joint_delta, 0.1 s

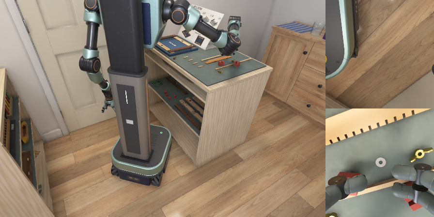R joints 9 59 91 58 -100 61, 441 -534 870, 0 0 -100, 49 -87 0, 26, tips 0 -22 130, 12 21 131, -12 21 130. L joints -32 4 66 0 -35 -89, 80 285 429, 0 6 -100, 3 100 6, 126, tips 0 75 145, 12 -74 147, -12 -74 147. Torso joints 678. Base. Camera -1018 -440 1480, 76 20 -62, 26 -97 0

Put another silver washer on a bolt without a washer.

R494508499509506494499t500500500i500500500m500500500
